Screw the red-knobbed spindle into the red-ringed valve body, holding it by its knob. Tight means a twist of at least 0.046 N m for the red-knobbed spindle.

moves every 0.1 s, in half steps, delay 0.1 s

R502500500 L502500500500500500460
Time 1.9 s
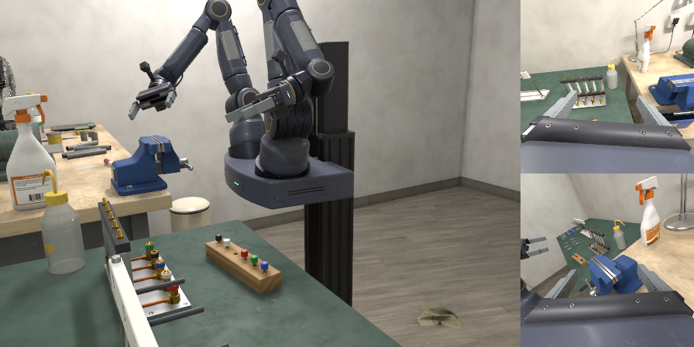C516 R414541575498534406404527511110e460467663 L481538497414532461465518592110e510465572

L501502494502500498460
R502498500 L502508484503500493460
L501518467508500487500
L505528451513500480500
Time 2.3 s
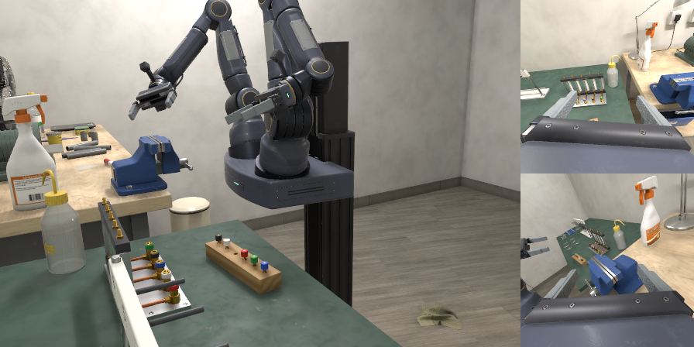C516 R414541575498534406404527511110e460467663 L481539494415536461465517592106e510464570

L505536437514498474460
L505544426518498469460
L507546424520498469460
L509548424519498467466
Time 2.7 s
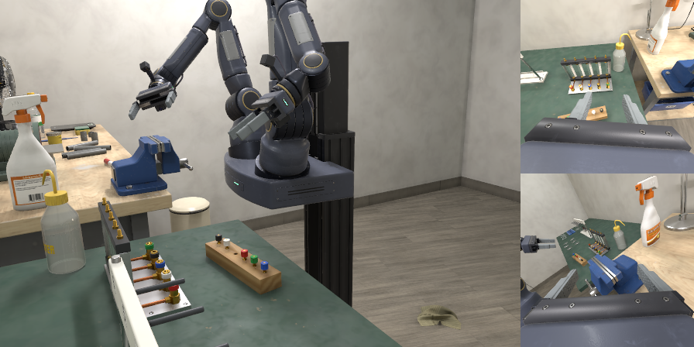C516 R414541575498534406404527511110e460467663 L482549478426559468468511594041e515462553

L509550424517496465500
L508550428517496465500
L508554430517498465500
L510558432517498467500
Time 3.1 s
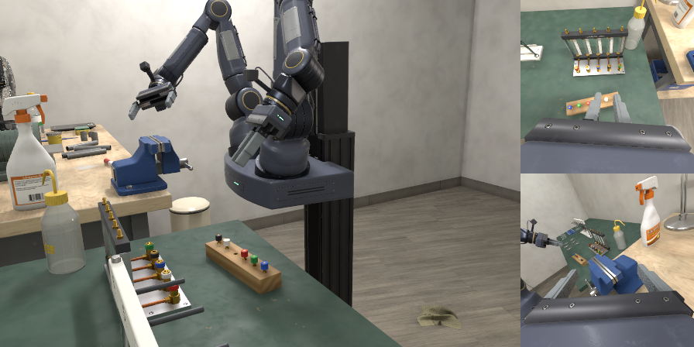C516 R414541575498534406404527511110e460467663 L483559464442577476469507595022e518462540

L511560436517496467500
L511564440517496465500
L509564450515496467500
L509562464512496472500
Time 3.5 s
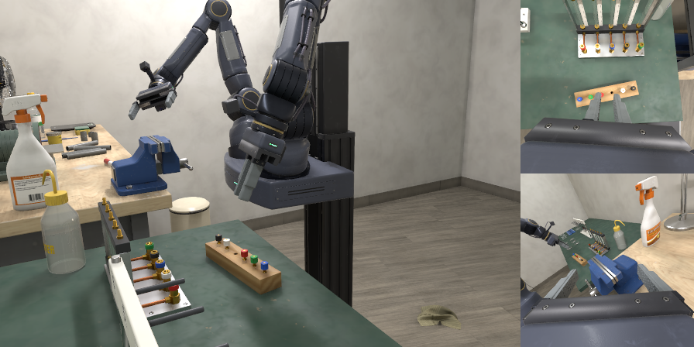C516 R414541575498534406404527511110e460467663 L485572450463592486469501595022e525468518

L507554481509498478500
L505540493504498487500
L504522499501498494500
hold
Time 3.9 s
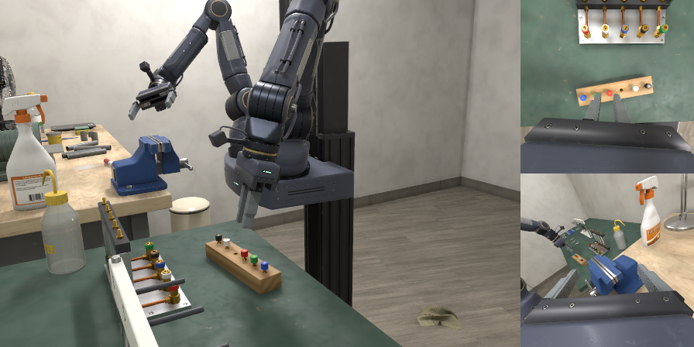C516 R414541574498534406404527511110e460467663 L486583446475597491467500594022e527475504

hold
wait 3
L503498504
hold
hold
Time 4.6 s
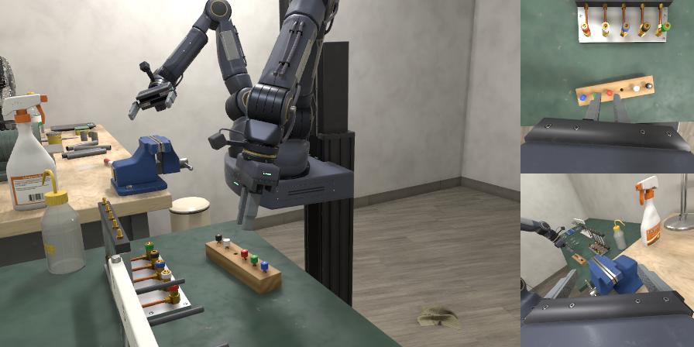C516 R414541575498534406404527511110e460467663 L486584446476597491467500594022e527475503

hold
L501508504
L499520506
L497536508e507516477
L497546508e508522471
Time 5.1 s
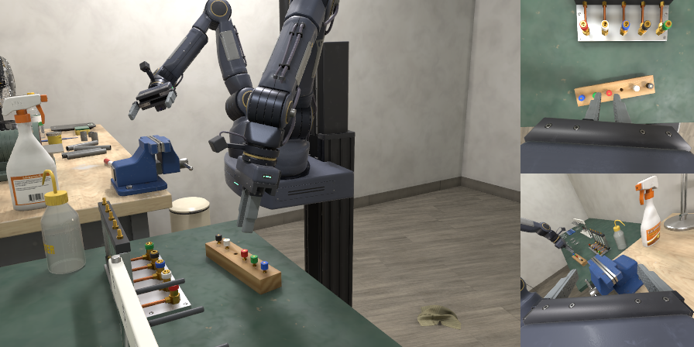C516 R414541575498534406404527511110e460467663 L485587447476597491467500594022e527477501

L499548506
L501542506
L501530504
L502520502
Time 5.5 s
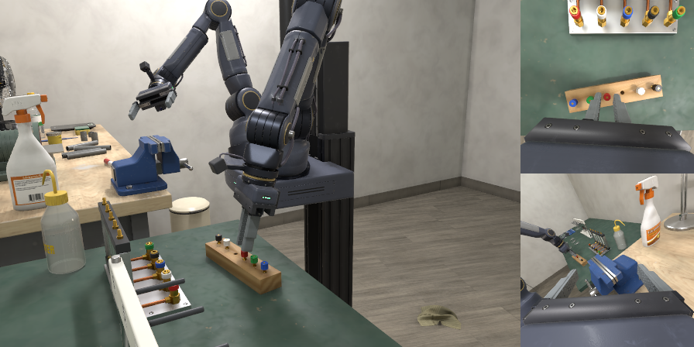C516 R414541574498534406404527511110e460467663 L485596447476597491467500594022e528480496

L502510502
L500502502
hold
L500498502500500500487
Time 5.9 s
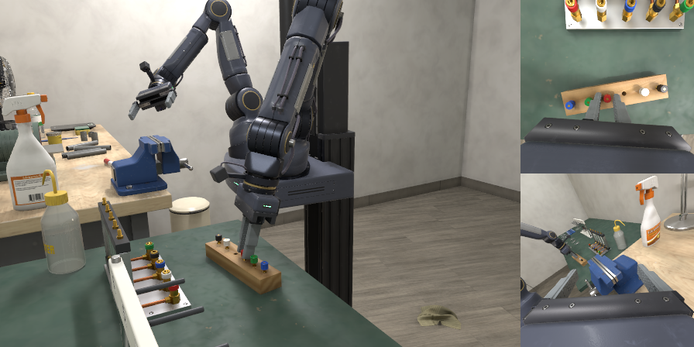C516 R414541575498534406404527511110e460467663 L485599448476597491467500594022e528482494

hold
hold
hold
hold
